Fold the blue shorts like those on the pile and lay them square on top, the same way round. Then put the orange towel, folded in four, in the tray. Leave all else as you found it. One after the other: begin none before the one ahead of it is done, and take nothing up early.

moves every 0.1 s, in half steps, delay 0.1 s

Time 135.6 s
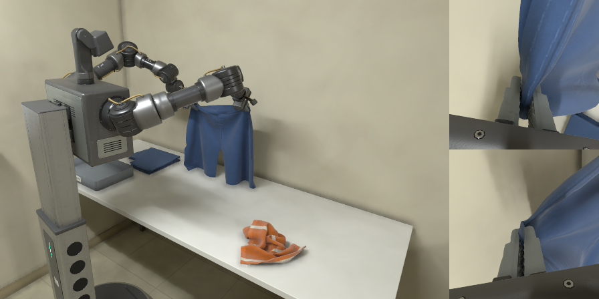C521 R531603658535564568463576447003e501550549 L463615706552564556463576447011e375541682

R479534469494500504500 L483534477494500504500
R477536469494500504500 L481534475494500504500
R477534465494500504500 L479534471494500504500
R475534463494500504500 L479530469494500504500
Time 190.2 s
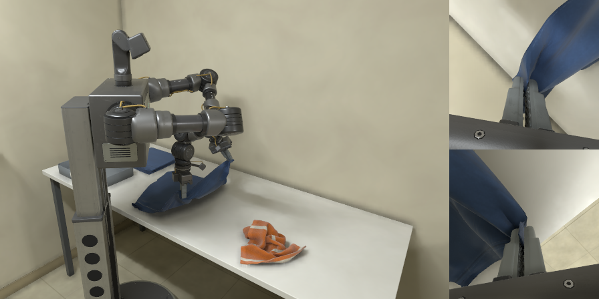C521 R457680565500600500542500409003e503584537 L510667645552582523415547524005e477570677

L500500500502500500500
hold
hold
hold
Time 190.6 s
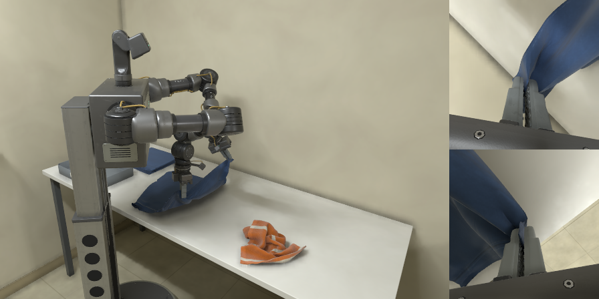C521 R457680565500600500542500409003e503584537 L510667645552582523415547524005e477570676

hold
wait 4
R500498498 L502500498 B500500501
R502498498 L504500498 B499500503
R504500498 L508500498 B498500505
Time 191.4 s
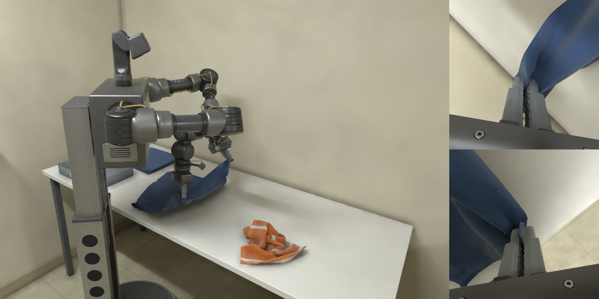C521 R457680565500600500542500409003e503584537 L510667645552582523415547524005e478570676

R506500498 L510500496 B497500507
R506500496500502500500 L512498494500502500500 B496500508
R510498494 L516498491500504500500 B495500510
R512498494500504500500 L522498489 B494500512
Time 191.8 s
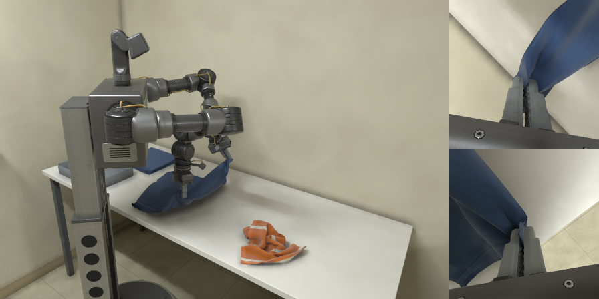C521 R457680566500600500543500410003e503584537 L509667646551582524414547523005e473570677

R514500493500504500500 L525500485500504500500 B493500514
R514500491500504500500 L529500483502506500500 B493500515
R516500489500504500500 L533498481502506500500 B492500517
R518498489500506500500 L537498479500506498500 B491500518
